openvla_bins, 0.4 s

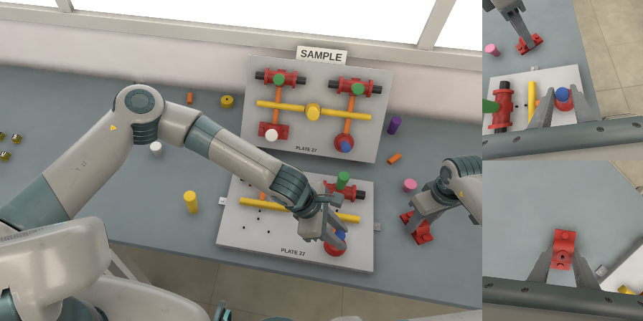R 477 172 1007, 3 57 82, -95 28 -16, 39. L 249 192 934, 59 54 59, -20 82 -54, 34. Base. Camera 964, -2 -56 -83

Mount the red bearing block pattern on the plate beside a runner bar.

128 124 122 128 128 128 58 128 121 117 127 128 128 67 128 128 128
